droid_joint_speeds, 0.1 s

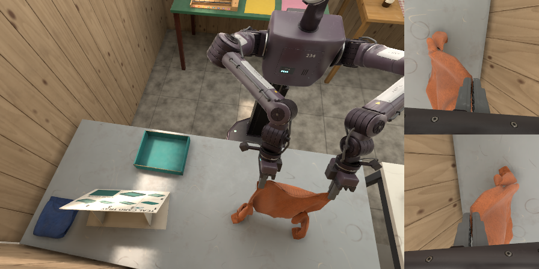R joints 124 20 -119 79 -63 8 60, 673 -110 441, 52 0 -86, -86 -1 -52, 3. L joints 126 22 -121 82 -62 7 61, 671 130 440, 52 1 -85, 85 1 52, 3. Torso joints 832. Base. Camera 924 -258 1231, -46 -11 -88, -18 98 -3

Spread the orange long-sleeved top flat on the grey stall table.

[-0.10, 0.23, 0.06, 0.39, -0.04, -0.05, 0.17, 1.00, -0.07, 0.17, 0.05, 0.38, -0.08, -0.06, 0.16, 1.00, 0.000, 0.000, 0.000, 0.00]
